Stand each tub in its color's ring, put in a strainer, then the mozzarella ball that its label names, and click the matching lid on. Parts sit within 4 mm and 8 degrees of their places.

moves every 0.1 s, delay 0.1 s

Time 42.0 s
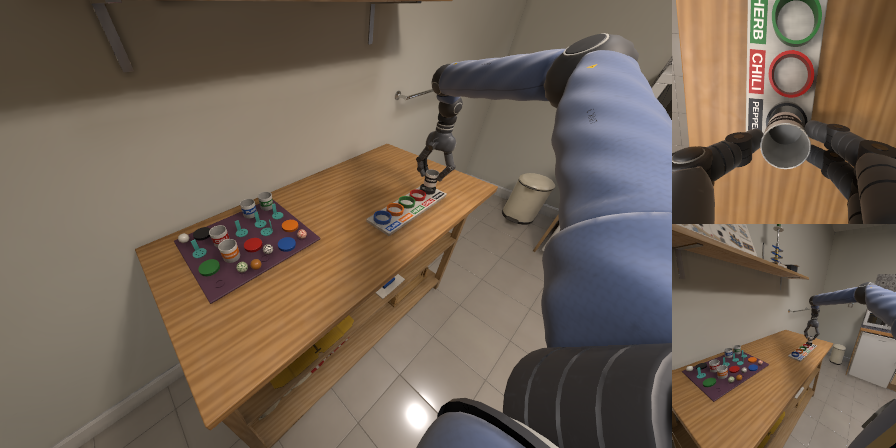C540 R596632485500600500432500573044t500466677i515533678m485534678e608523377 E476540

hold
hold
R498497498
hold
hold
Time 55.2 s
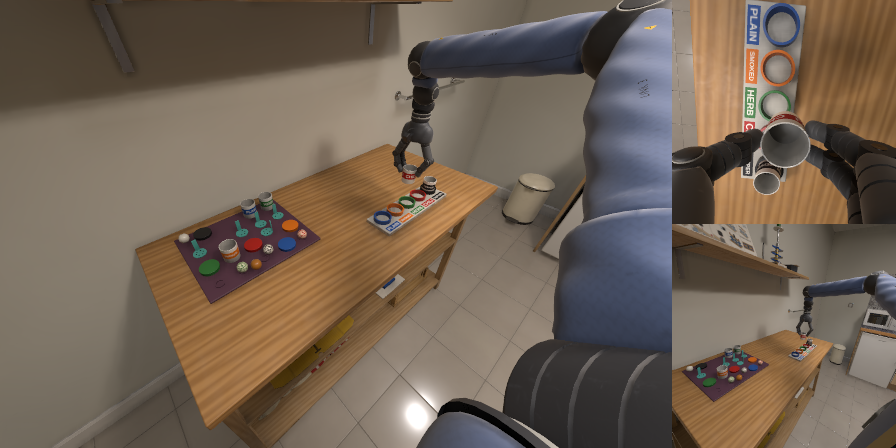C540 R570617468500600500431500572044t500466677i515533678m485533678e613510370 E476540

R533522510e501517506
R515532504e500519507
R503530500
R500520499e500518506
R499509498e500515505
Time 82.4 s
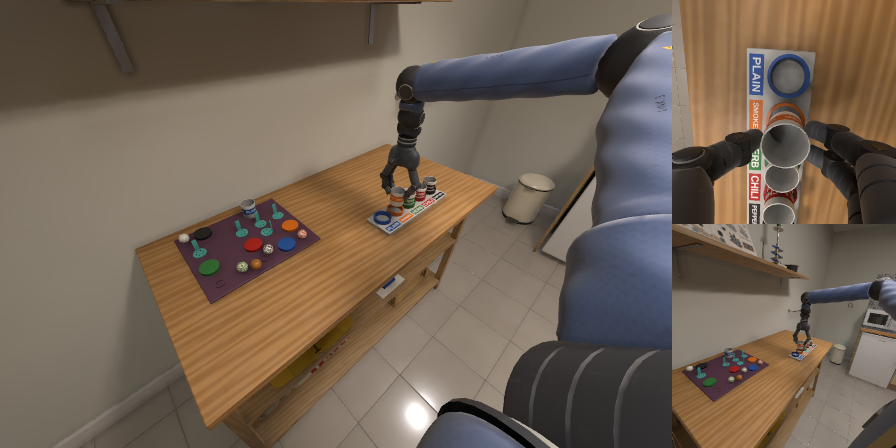C540 R554630448500600500433500574045t500466677i515533678m485534678e622516367 E476540

R499501498
hold
hold
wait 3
R500497499
hold
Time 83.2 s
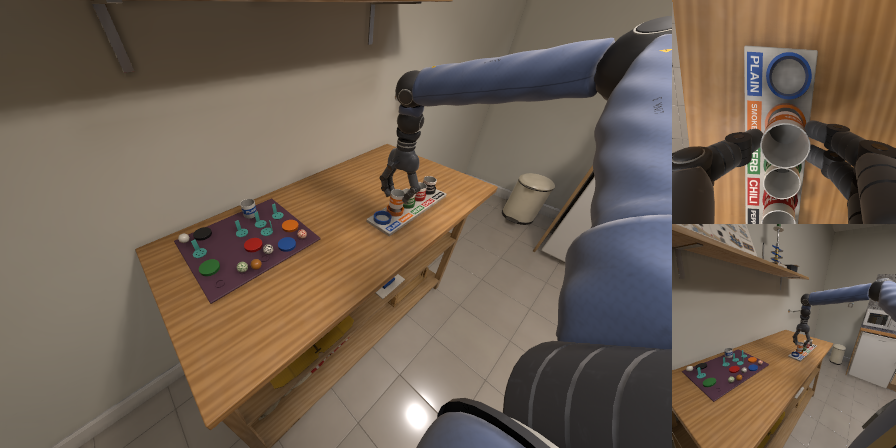C540 R554632448500600500433500574045t500466677i515533678m485534678e622517368 E476540

hold
R499499499
hold
R499500498
R498502497
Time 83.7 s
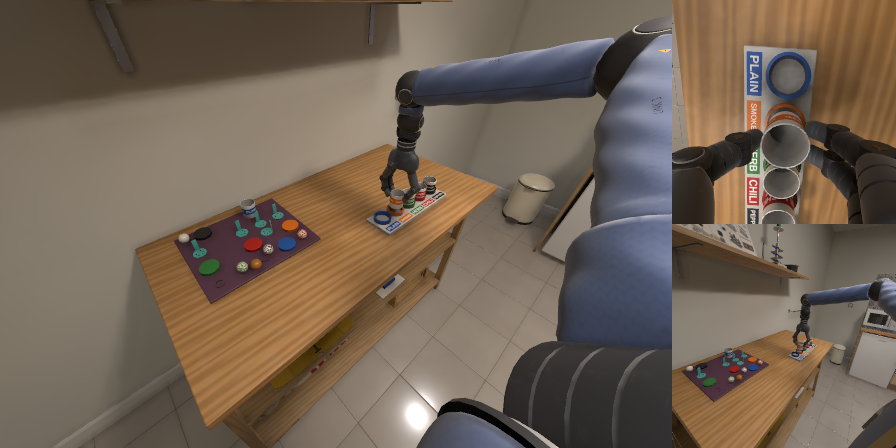C540 R554632448500600500433500574045t500466677i515533678m485534678e622517368 E476540

R498503497
R498503498
R499503499
R499503499
R500505499
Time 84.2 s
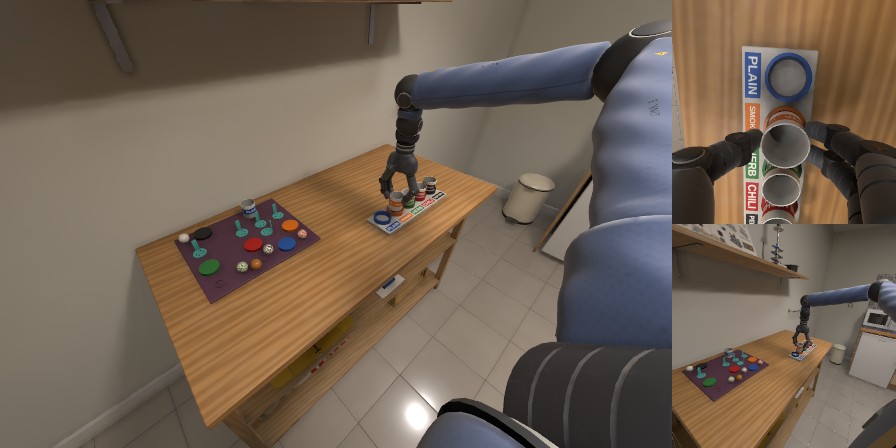C540 R553634448500600500433500574045t500466677i515533678m485534678e621518368 E476540

R500508498
R500509498
R499507499
R499504499
hold
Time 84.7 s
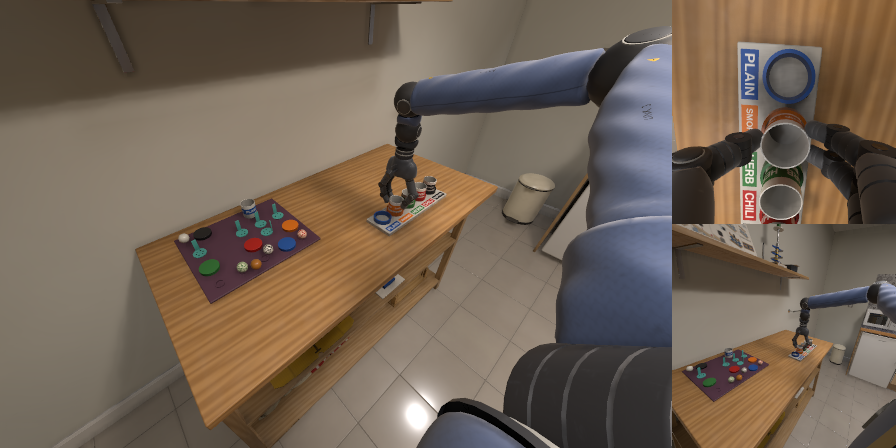C540 R553639448500600500433500574045t500466677i515533678m485534678e621521369 E476540

hold
Rt500504499m500496499
Rt500501500i500499500m500499500
Rt500499500i500501500m500501500
R499498498t500498500i500502500m500502500
Rt500497500i500504500m500503500
Rt500496500i500505500m500504500
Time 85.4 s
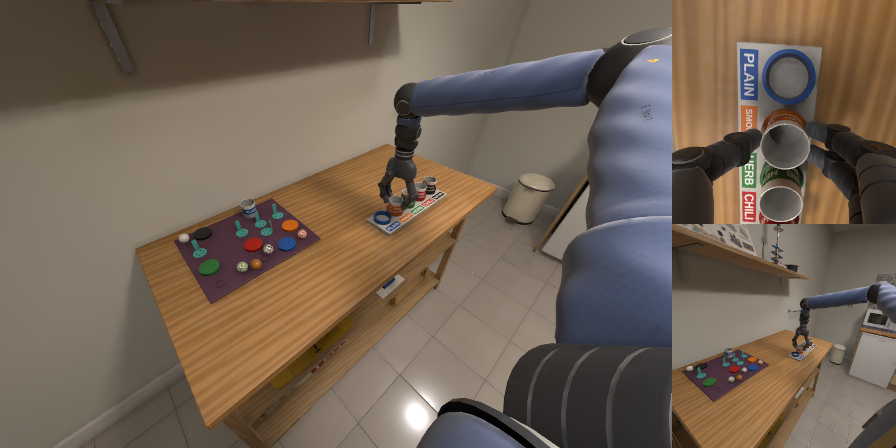C540 R553639448500600500433500574048t500464677i515534678m485536678e621521369 E476540

R500498499t500489500i500511500m500510500
Rt500491500
Rm500506500
hold
R499497499
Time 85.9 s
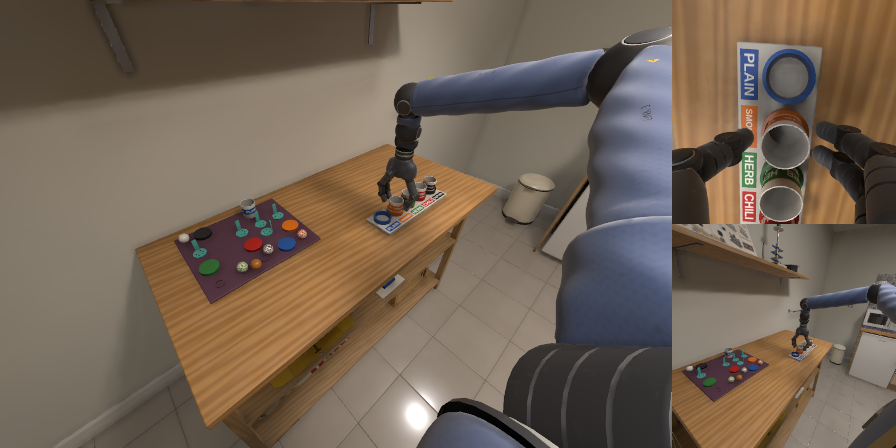C540 R553639448500600500433500574069t500454677i515545678m485545678e622521369 E476540

R499493499
R499486499
R498475498e497490499
R493467499
R476469499500498500500
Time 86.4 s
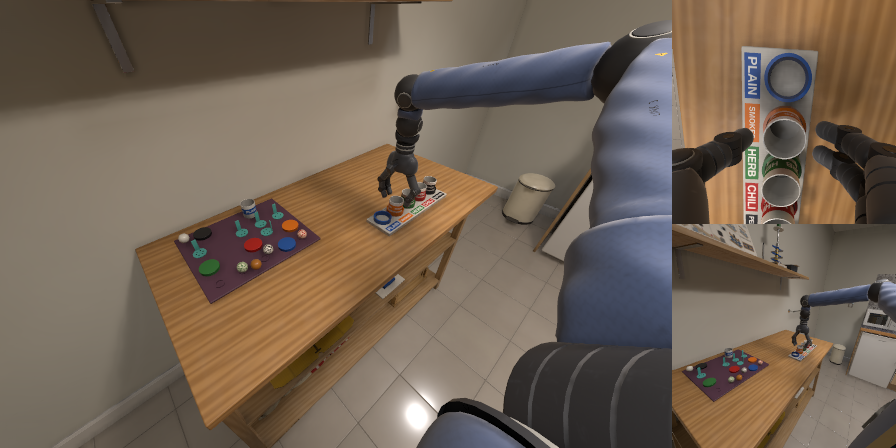C540 R552630448500600500433500574069t500453677i515545678m485545678e621517368 E476540

R458479498499496500500
R446490499500494499500e462490518
R443495499500494500500e459492519
R444498498500494500500e459495518
R446499497500495500500e460498517
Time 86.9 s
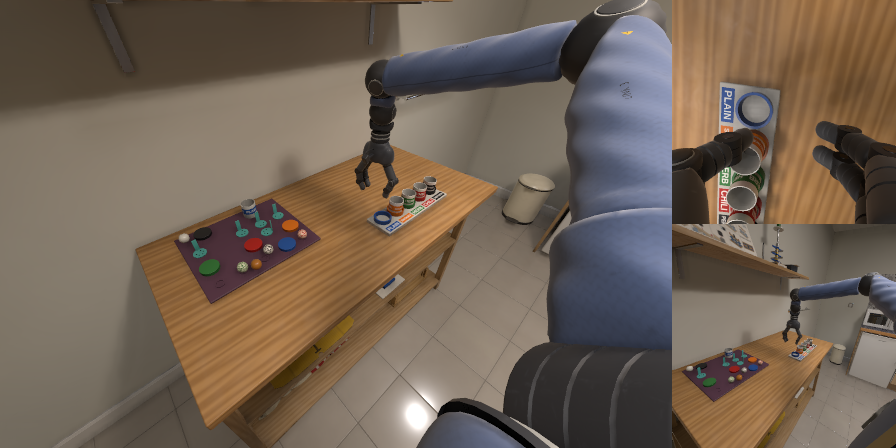C540 R530625448500600500427500569069t500453677i515545678m485545678e608512374 E476540

R445499497500495500500e459499516
R444498498500494501500e457498515
R444499498500494501500
R445499498501494501500
R445500498501495500500
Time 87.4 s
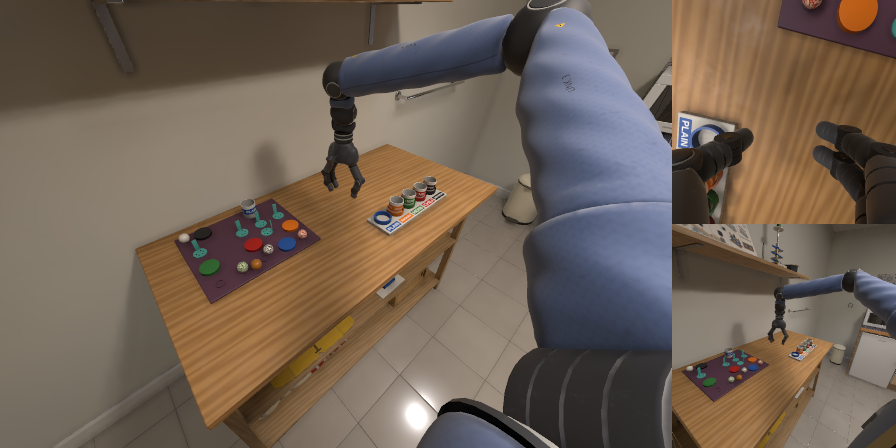C540 R498625447500600500420500560069t500453677i515545678m485545678e581510383 E476540

R446499498500495500500e453502510
R445499498500494501500e451500508
R444499498500494501500
R445499498501495501500
R445499498501495500500
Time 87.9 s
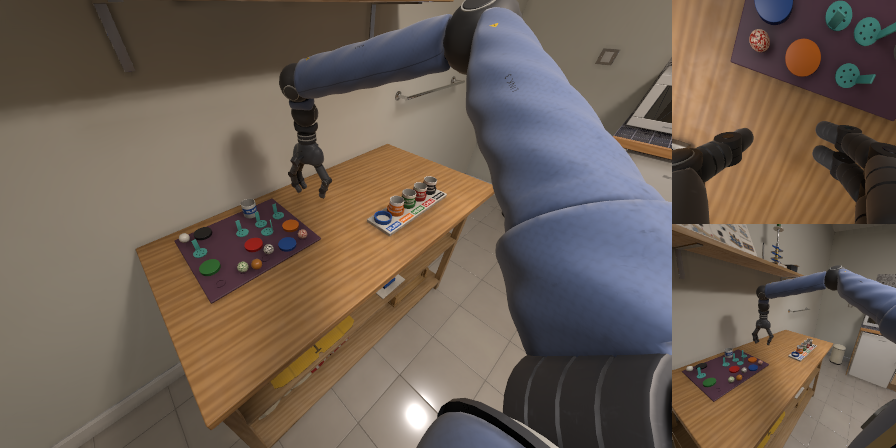C540 R472626447500600499415501552069t500453677i515545678m485545678e561509386 E476540

R445499498501494500500e447505502
R444499498500494500500e446505499
R445498497500494501500e447507498
R445500497501494501500e445510497
R446500498501495500500e445511494
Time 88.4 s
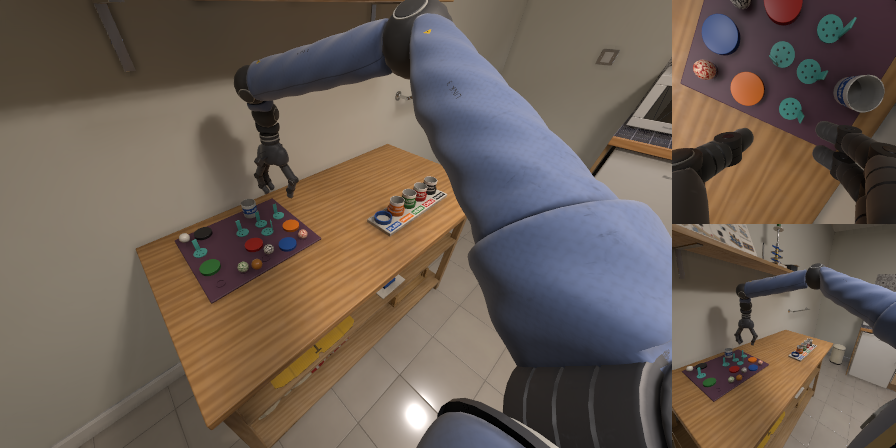C540 R443626446500600499410501543069t500453677i515545678m485545678e534511387 E476540

R446501498501495500500e443514492
R451504498501495501500e447516492
R457508498501495501500e453519492
R471510498e466516494
R484511498501499500500
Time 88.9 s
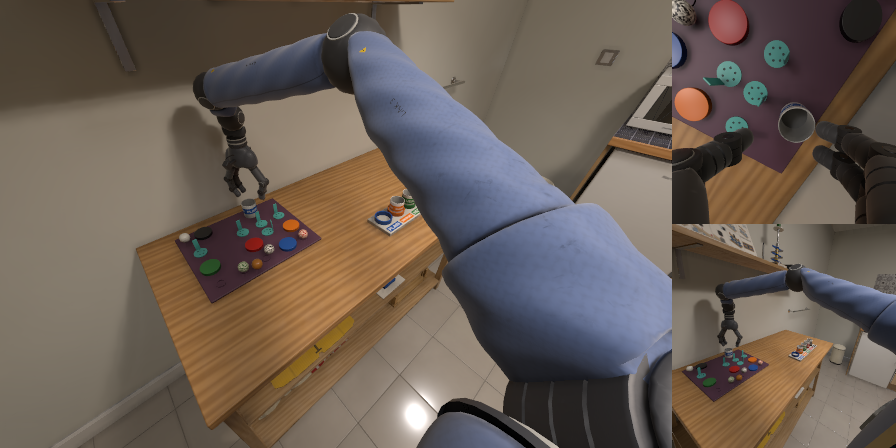C540 R418630446500600500406500535069t500453677i515545678m485545678e504518382 E476540

R494507499
hold
R500498498
hold
R500500498t500504500i500496500m500496500
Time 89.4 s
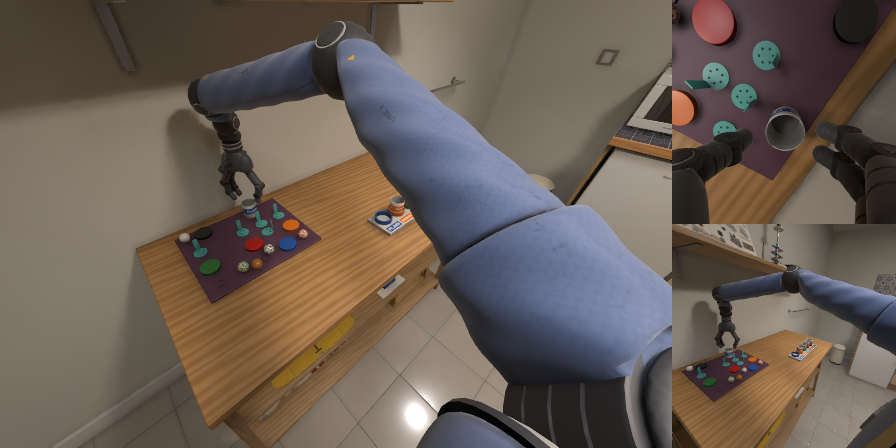C540 R416632446500600500406500534069t500453677i515545678m485545678e502519381 E476540

R499508499t500512500i500488500m500488500
R499517498t500512500i500488500m500488500
R500520498t500503500i500498500m500498500
R500518498t500509498i500493499m500493499
R500510498t500503500i500498500m500498500
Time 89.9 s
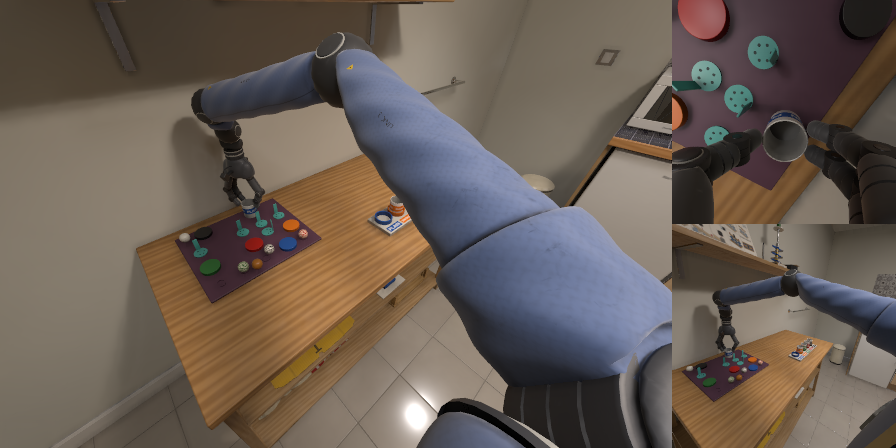C540 R416639446500600500406500534050t500463677i515536678m485536678e502523382 E476540

Rt500508498i500494499m500494499
Rt500511497i500492498m500491498
hold
Rm500491498
R500498499t500508498i500494499
R500494499m500492498
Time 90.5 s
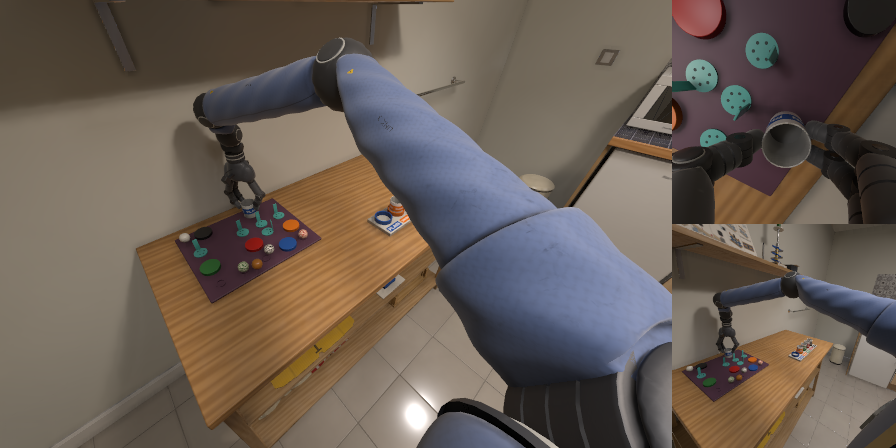C540 R416641446500600500406500534043t500468676i515533677m485534678e502525383 E476540

R500489499t500507499m500493499
R499481498i500495499
R499474498
R500470498i500496500m500494499
R500473499t500506499m500495499e494490495
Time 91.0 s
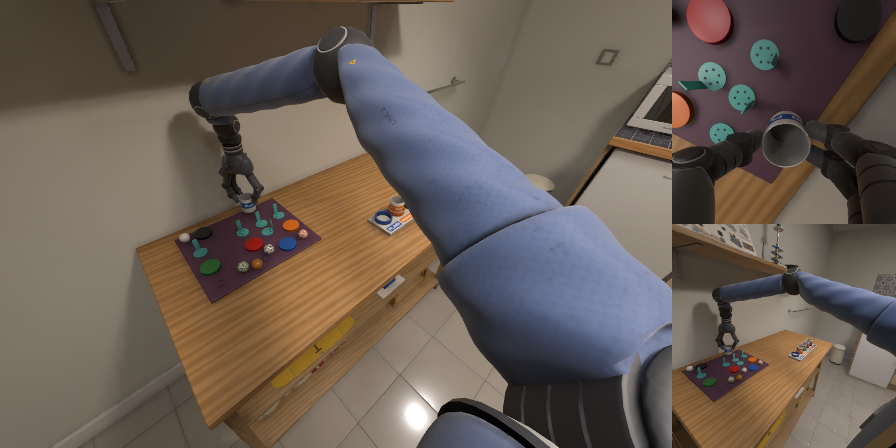C540 R416632446500600500406500534043t500467676i515533677m485534678e503521382 E476540

R500483499t500505499i500497500e493495496
Rm500496499e493500497
Rt500504499i500498499
hold
Rt500503499m500496499
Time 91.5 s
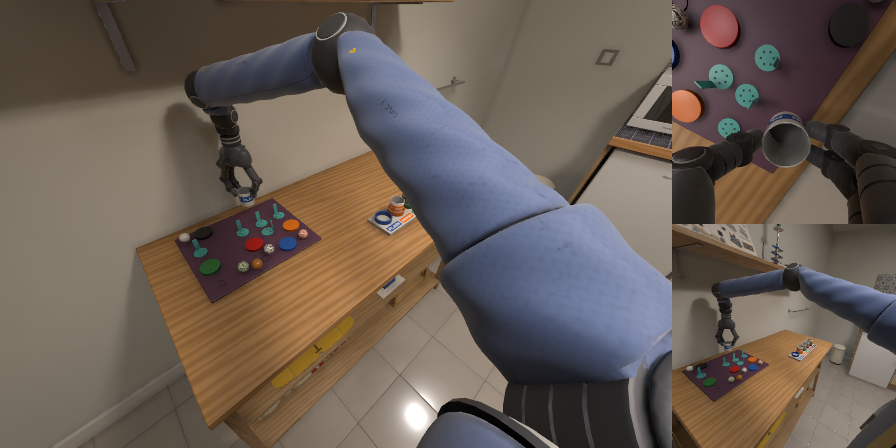C540 R416627446500600500406500534044t500467677i515533678m485534678e503516381 E476540

hold
Rt500504499
R501499498t500506499i500497500
Rm500495499
Ri500496499
R499498498i500496499
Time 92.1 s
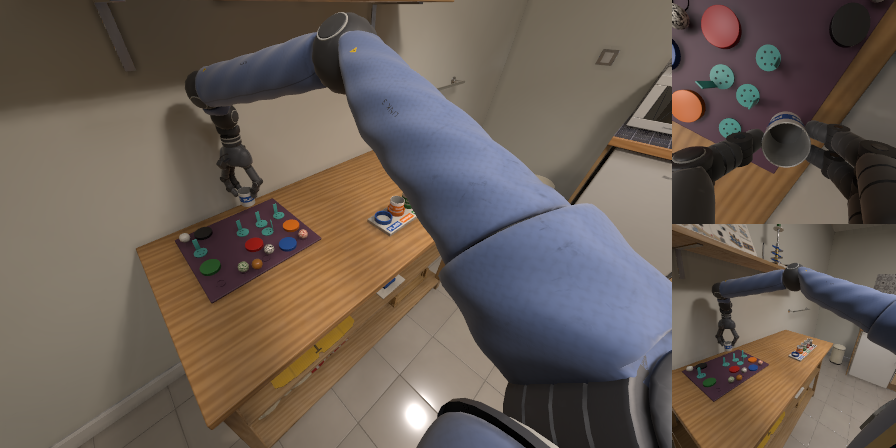C540 R416627446500600500406500534044t500467677i515533678m485534678e503516381 E476540

hold
R502494498t500504499i500497500
R506486498i500498500m500496500
R517481497500502500500
R532482496500504500500m500496499
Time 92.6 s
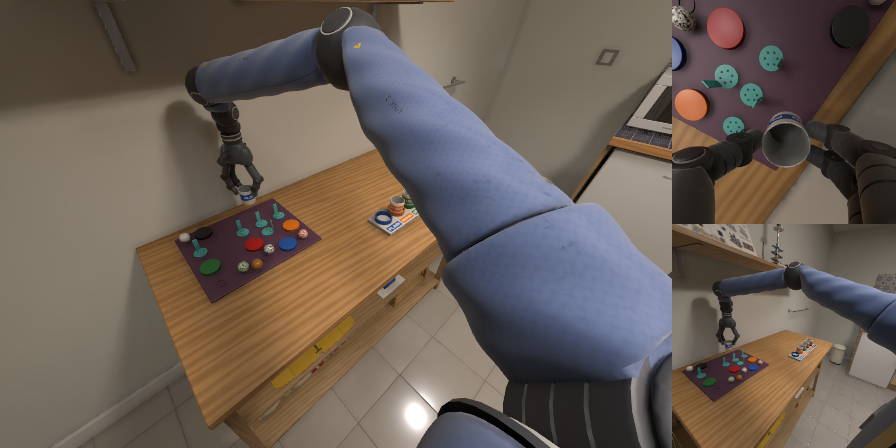C540 R418624446500600500406500535044t500467677i515533678m485534678e504515381 E476540

R546487495499505500500
R552492495499505500500t500503499e551491509
R552494495500506500500e551492507
R552496494500506500500e551495506
R552496494499506500500t500505499e549497504
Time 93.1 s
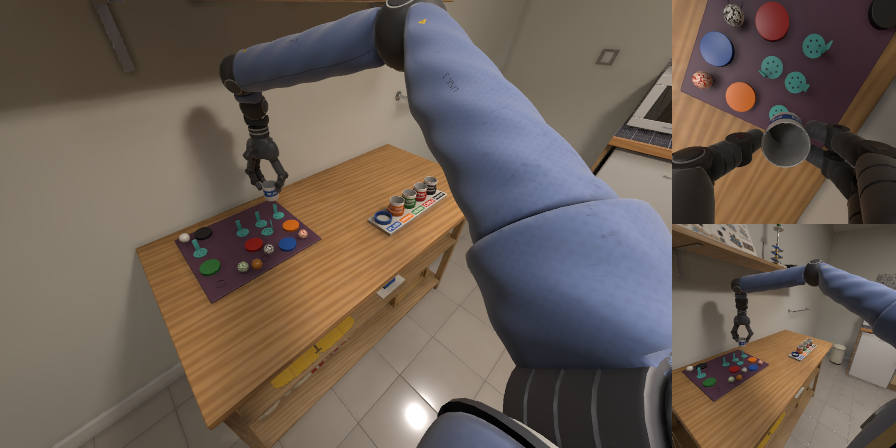C540 R442619444500600501410499544044t500466677i515533678m485534678e530507385 E476540

R553497494499506499500i500497499
R553497494499506499500
R552496494500506500500
R553496494500506500500e548500497
R553497494499506499500e545500495
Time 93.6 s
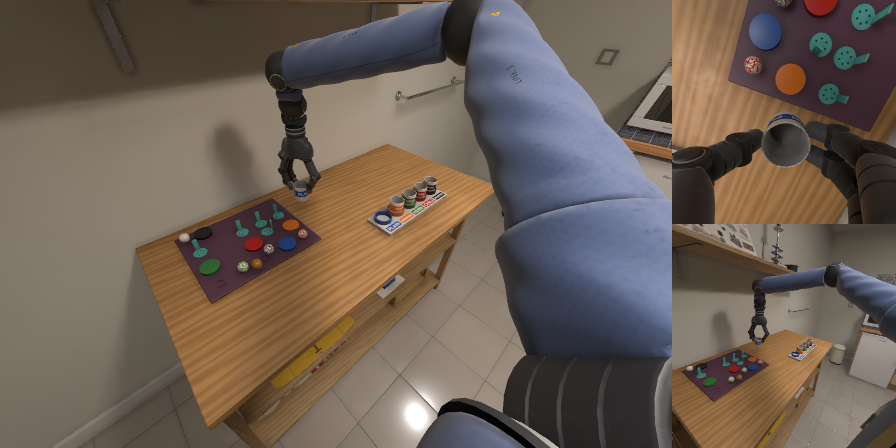C540 R473618441499600501416499554044t500467677i515533678m485534678e564505384 E476540

R552496494499506499500e544502494
R553497494499506499500e545503492
R553497494500506499500e545503490
R552496494500506499500e544504489
R552496494500506500500e544506488
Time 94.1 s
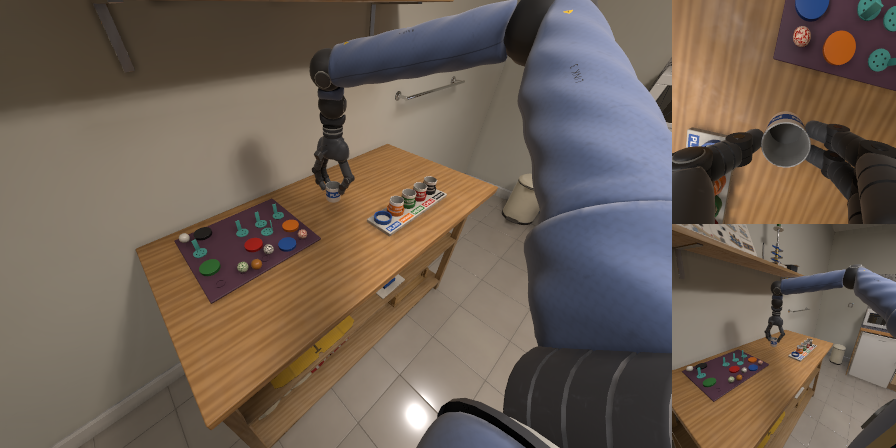C540 R498617439500600500422499562044t500467677i515533678m485534678e584505380 E476540

R553496494499506500500e544506486
R553497494499506499500e542507485
R552498494500506499500e540508485
R552501494500506499500e540511484
R552505494500506499500e539514484
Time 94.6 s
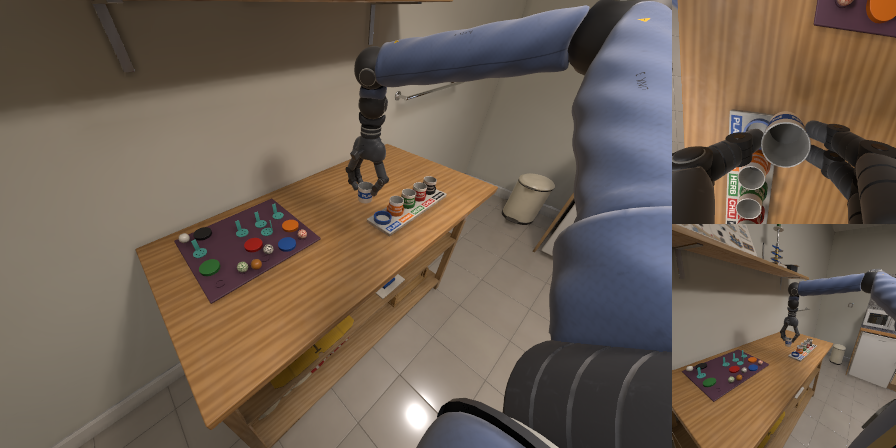C540 R526617436499600500429499570044t500467677i515533678m485534678e608508372 E476540

R541516495500505499500e529516489
R523528497e515518498
R507532498e501516505
R500526499
R499515498
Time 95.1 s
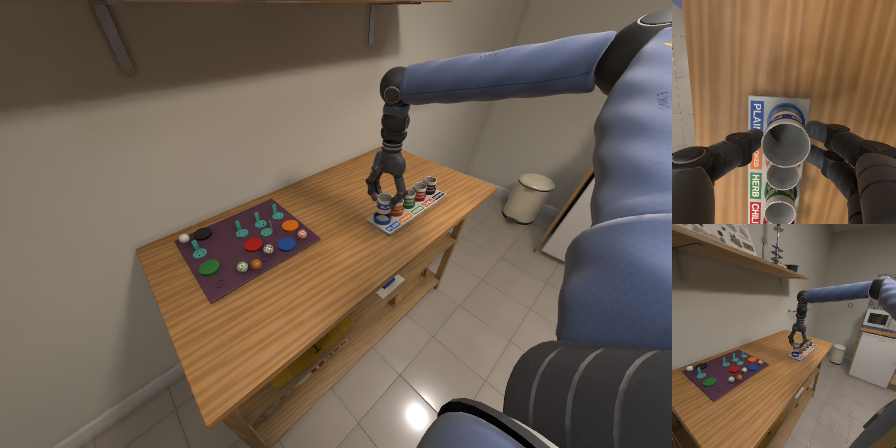C540 R540630435500600500433500574044t500467677i515533678m485534678e620516368 E476540

hold
hold
hold
hold
hold
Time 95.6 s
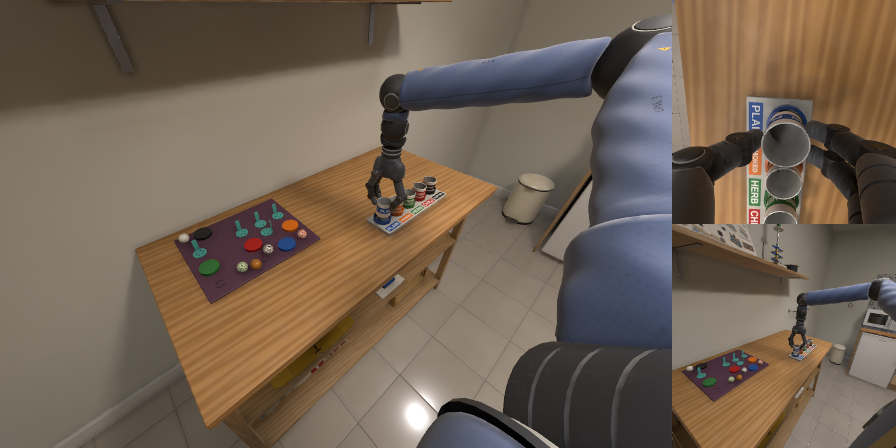C540 R540632435500600500433500574044t500467677i515533678m485534678e620517368 E476540

hold
R499498499
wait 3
R499503499
R498507499
R498507498
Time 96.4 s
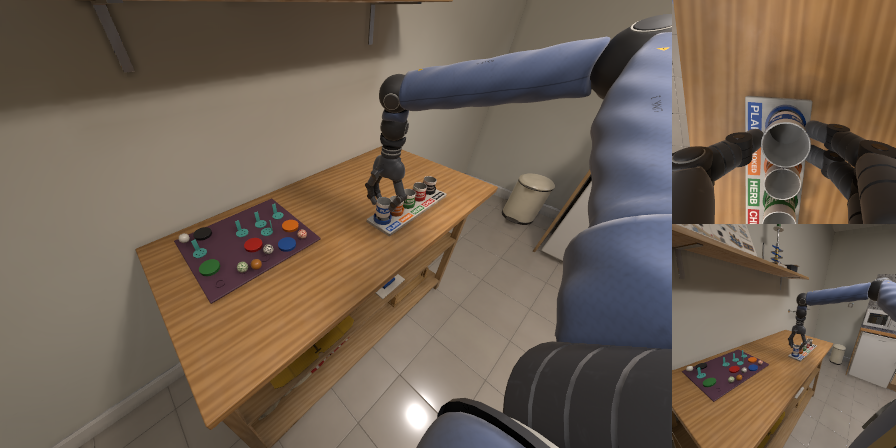C540 R540632435500600500433500574044t500467677i515533678m485534678e620517369 E476540

R499506498
R500507499
R500509499
R499510498
R499508498t500506499m500495500
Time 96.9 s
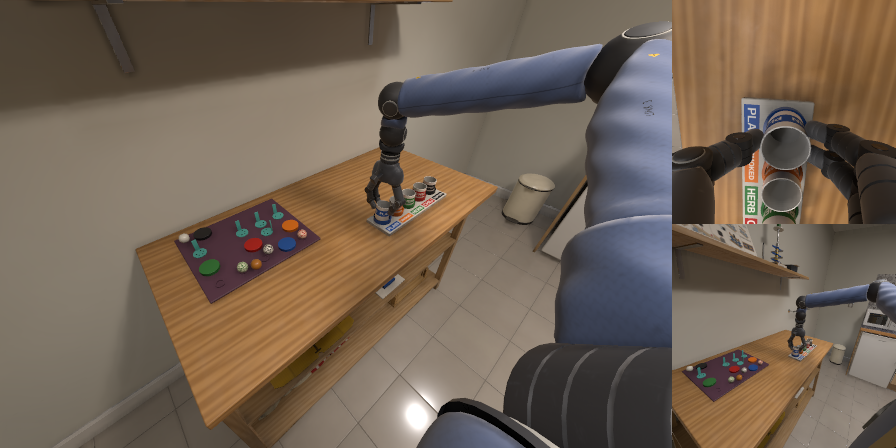C540 R540637435500600500433500574044t500467676i515532678m485534678e620520370 E476540

hold
R499501498
Rt500505499
hold
R498499498t500504499i500499500m500495499
R498494498503500496500m500496499e493493502
